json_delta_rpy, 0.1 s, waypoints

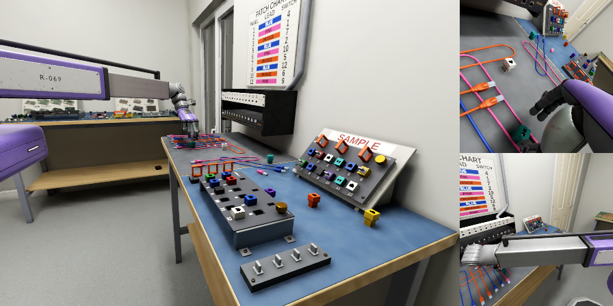R 557 526 59, 0 0 -100, 44 -90 0, 37, tips 15 22 122, 23 73 123, 6 74 122, -9 32 79, -18 32 70. Base. Camera 488 -483 285, 23 93 -29, 97 -24 2

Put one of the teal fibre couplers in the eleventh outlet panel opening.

{"arm": {"position": {"x": -0.5, "y": 2.2, "z": -4.9}, "rotation": {"roll": 0.3, "pitch": 0.4, "yaw": 0.6}, "grip": 0.40, "thumb": {"thumb_x": -0.8, "thumb_y": 0.3, "thumb_z": 0.2}, "index": {"index_x": 0.0, "index_y": 0.4, "index_z": -0.1}, "middle": {"middle_x": 0.0, "middle_y": 0.5, "middle_z": -0.1}, "ring": {"ring_x": 0.0, "ring_y": -0.5, "ring_z": -1.4}, "little": {"little_x": 0.2, "little_y": 0.2, "little_z": 0.5}}, "base": {"forward": -0.1, "left": 0.7, "turn_left": 0.0}}
